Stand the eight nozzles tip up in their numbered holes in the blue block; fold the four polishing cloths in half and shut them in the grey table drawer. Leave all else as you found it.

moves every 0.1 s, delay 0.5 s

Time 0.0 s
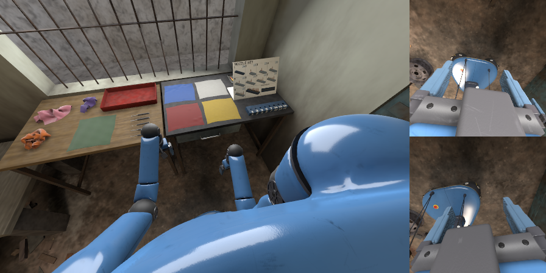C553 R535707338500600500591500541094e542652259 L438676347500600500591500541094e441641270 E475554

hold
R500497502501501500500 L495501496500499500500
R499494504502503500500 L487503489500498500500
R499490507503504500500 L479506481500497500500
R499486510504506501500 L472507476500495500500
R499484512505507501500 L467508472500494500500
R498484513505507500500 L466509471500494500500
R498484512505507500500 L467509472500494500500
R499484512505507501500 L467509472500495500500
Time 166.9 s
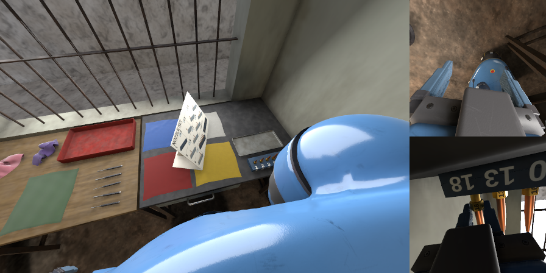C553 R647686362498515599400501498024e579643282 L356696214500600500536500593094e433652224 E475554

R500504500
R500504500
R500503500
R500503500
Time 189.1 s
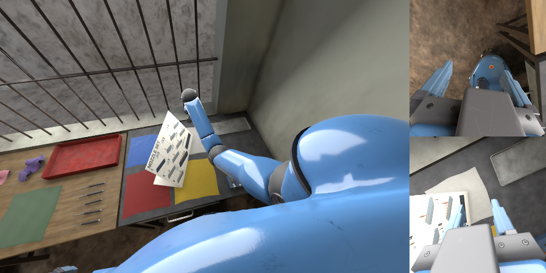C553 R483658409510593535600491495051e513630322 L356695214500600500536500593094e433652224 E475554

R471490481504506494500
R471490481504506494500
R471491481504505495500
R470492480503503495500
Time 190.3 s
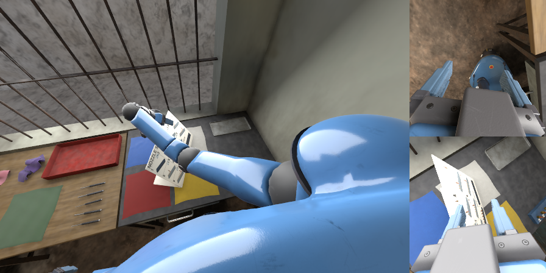C553 R444647384541580544591468473051e483617312 L356696214500600500536500593094e434652224 E475554

R498521501499497497500
R509527509
R514529513
R512523512
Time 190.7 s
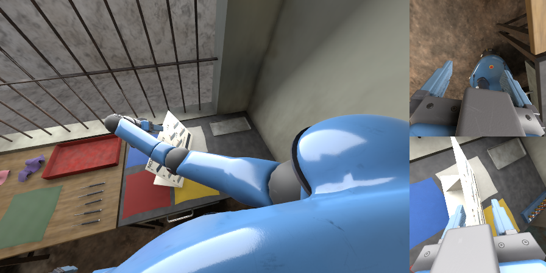C553 R432649374547575546588455483051e473609307 L356695214500600500536500593094e433652224 E475554

R507514508
R503507503
hold
hold
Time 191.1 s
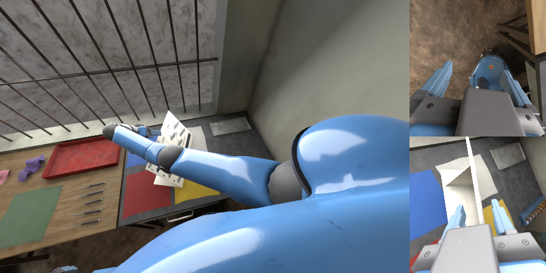C553 R429656373550573548585449489051e471605308 L356696214500600500536500593094e434652225 E475554

hold
R502499500500499500477
R504498500500500500460
R503498500500500500460
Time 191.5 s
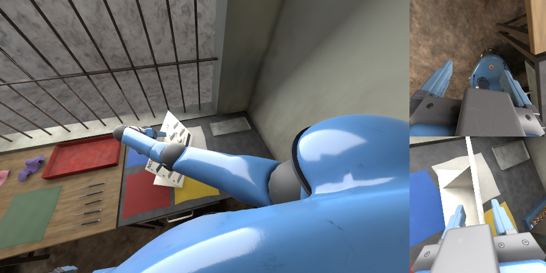C553 R433665377549573548586450489051e472605309 L356695214500600500536500593094e433652224 E475554

R501499500500500500460
R500499499500500500462
hold
R500500500
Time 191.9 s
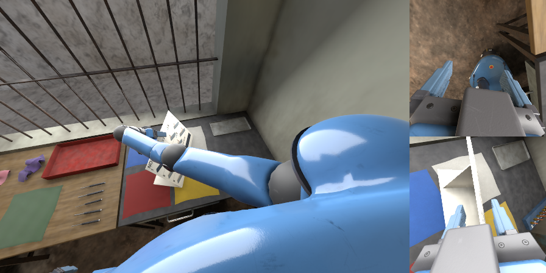C553 R433666377549573548586450489051e473607309 L356696214500600500536500593094e434652224 E475554

hold
hold
hold
hold
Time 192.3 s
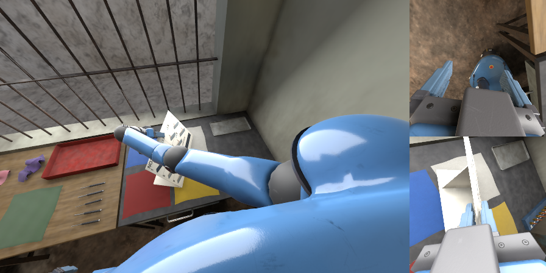C553 R434665377549573548586450489016e473608309 L356695214500600500536500593094e433652224 E475554

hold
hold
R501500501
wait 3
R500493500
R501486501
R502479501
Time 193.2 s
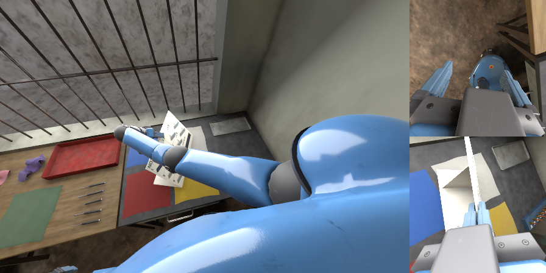C553 R434665377549573548586450489007e474608309 L356696214500600500536500593094e434652224 E475554

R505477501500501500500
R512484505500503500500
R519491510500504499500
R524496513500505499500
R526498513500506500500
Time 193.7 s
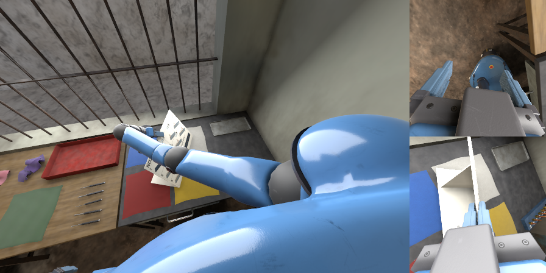C553 R434662377549573548586450489007e474609308 L356696214500600500536500593094e434652224 E475554

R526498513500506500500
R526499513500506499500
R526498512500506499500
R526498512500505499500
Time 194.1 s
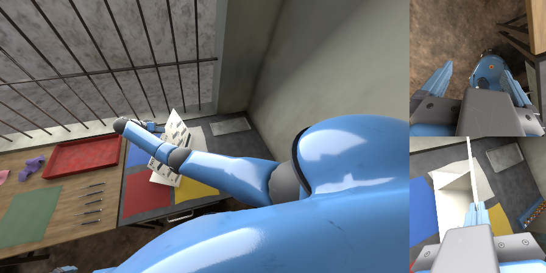C553 R439655379550573546585450486003e477612310 L356696214500600500536500593094e434652225 E475554

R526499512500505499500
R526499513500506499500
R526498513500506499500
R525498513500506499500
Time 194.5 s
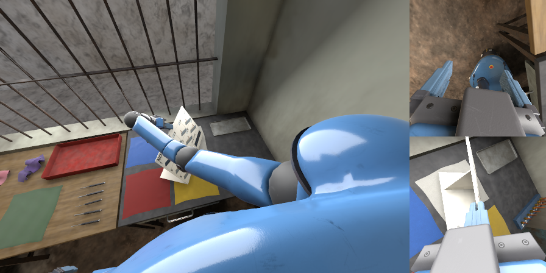C553 R451655385554573541584450479002e483616313 L356695214500600500536500593094e433652224 E475554

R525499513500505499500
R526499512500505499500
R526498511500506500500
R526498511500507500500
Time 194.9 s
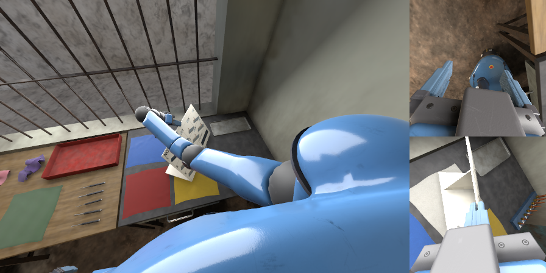C553 R461655390557573537582450473002e488618316 L356695214500600500536500593094e434652224 E475554

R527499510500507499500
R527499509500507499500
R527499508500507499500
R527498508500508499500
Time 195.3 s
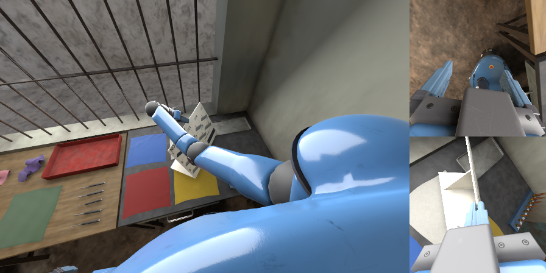C553 R474655397561573531579449465002e493619320 L356695214500600500536500593094e434652224 E475554

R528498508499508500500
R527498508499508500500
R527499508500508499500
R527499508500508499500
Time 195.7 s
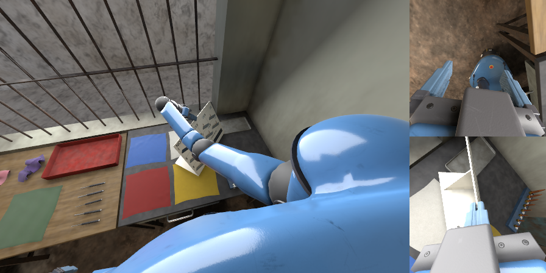C553 R485655401564573525575450456002e497620324 L356695214500600500536500593094e433652224 E475554

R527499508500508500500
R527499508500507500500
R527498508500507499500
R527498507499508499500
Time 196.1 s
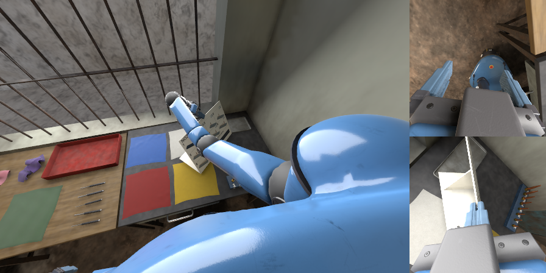C553 R498655405566573516569450448002e502619328 L356695214500600500536500593094e433652224 E475554

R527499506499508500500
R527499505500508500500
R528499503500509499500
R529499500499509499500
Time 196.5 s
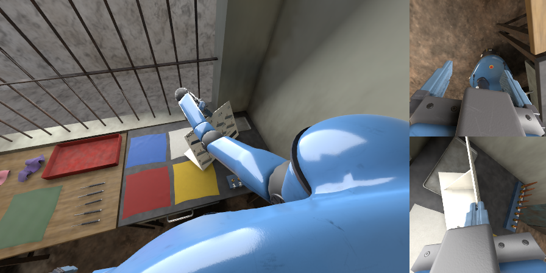C553 R510655409568573509562450439002e507617333 L356695214500600500536500593094e433652224 E475554

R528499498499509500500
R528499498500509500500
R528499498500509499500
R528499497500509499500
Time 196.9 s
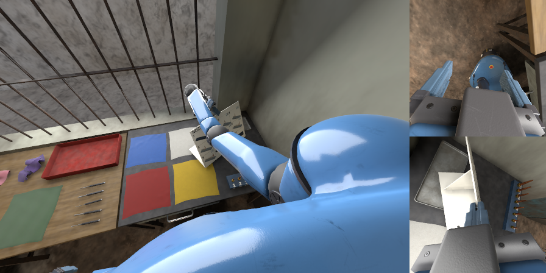C553 R520655411568573501555450433002e512614338 L356695214500600500536500593094e433652224 E475554

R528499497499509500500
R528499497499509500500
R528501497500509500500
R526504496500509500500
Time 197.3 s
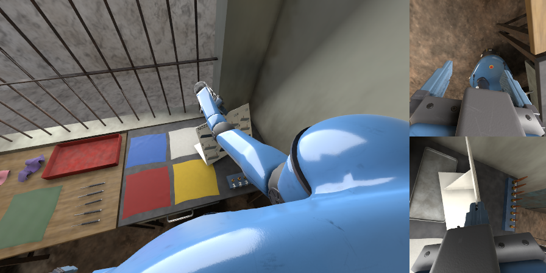C553 R535655411567573490544450425002e519613341 L356695214500600500536500593094e433652224 E475554

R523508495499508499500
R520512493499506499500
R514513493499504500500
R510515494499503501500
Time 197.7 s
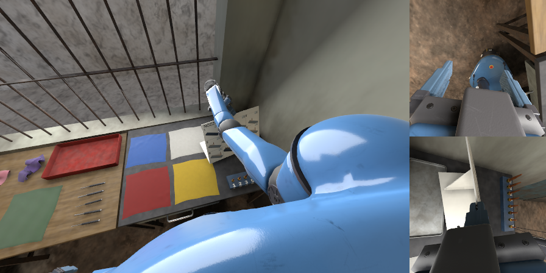C553 R546655411566573481534449421002e525611343 L356695214500600500536500593094e433652224 E475554

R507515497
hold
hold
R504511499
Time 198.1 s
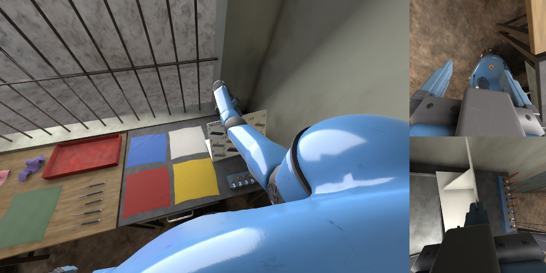C553 R557658409563572473522450416003e531610346 L356696214500600500536500593094e433652225 E475554

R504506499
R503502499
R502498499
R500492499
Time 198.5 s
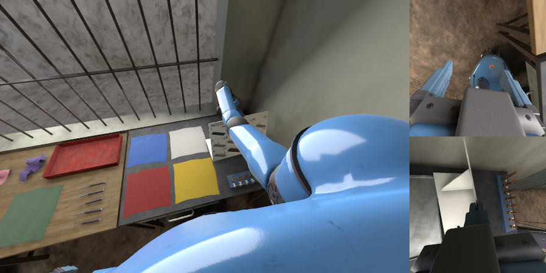C553 R560658409563573472520450416003e533610347 L356696215501600500536500593094e434652226 E475554

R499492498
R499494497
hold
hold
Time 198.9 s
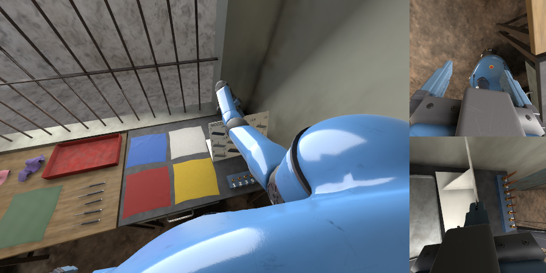C553 R560658407562573471520450416002e532611345 L356696214500600500536500593094e434652224 E475554

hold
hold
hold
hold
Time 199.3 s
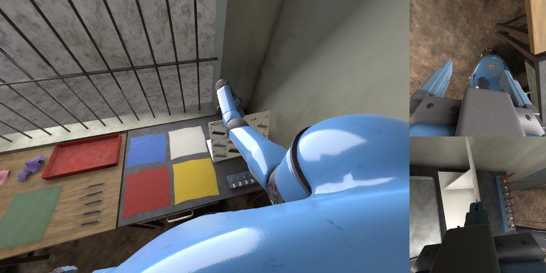C553 R559657407562573471520450416002e532612344 L356695214500600500536500593094e433652224 E475554

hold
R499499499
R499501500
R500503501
